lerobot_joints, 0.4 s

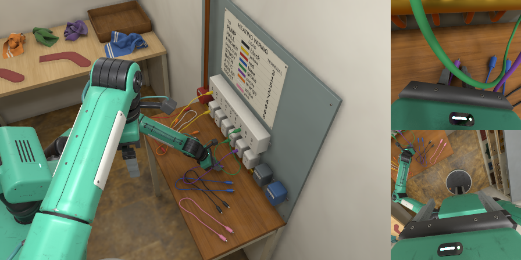R joints 160 13 -103 80 -24 107 -111, 346 5 1534, 0 0 -100, 0 -100 0, 110. L joints 41 61 -64 91 42 -41 40, 664 432 816, 62 -3 -79, -5 -100 0, 27. Torso joints 690. Base. Camera 417 -467 2110, 10 66 -74, 99 -16 -1
{"right_j1.pos": 159.8, "right_j2.pos": 12.8, "right_j3.pos": -103.2, "right_j4.pos": 79.7, "right_j5.pos": -23.6, "right_j6.pos": 106.6, "right_j7.pos": -111.1, "right_grip.pos": 100, "left_j1.pos": 41.3, "left_j2.pos": 60.5, "left_j3.pos": -64.1, "left_j4.pos": 91.3, "left_j5.pos": 41.7, "left_j6.pos": -40.6, "left_j7.pos": 40.5, "left_grip.pos": 25, "t1.pos": 690.4, "forward.pos": 0.0, "left.pos": 0.0, "turn_left.pos": 0.0}

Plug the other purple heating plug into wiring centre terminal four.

{"right_j1.pos": 159.7, "right_j2.pos": 12.7, "right_j3.pos": -103.3, "right_j4.pos": 79.4, "right_j5.pos": -23.6, "right_j6.pos": 106.7, "right_j7.pos": -111.2, "right_grip.pos": 100, "left_j1.pos": 41.1, "left_j2.pos": 60.5, "left_j3.pos": -64.1, "left_j4.pos": 91.1, "left_j5.pos": 41.7, "left_j6.pos": -40.4, "left_j7.pos": 40.5, "left_grip.pos": 0, "t1.pos": 690.1, "forward.pos": -0.1, "left.pos": -0.1, "turn_left.pos": 0.0}
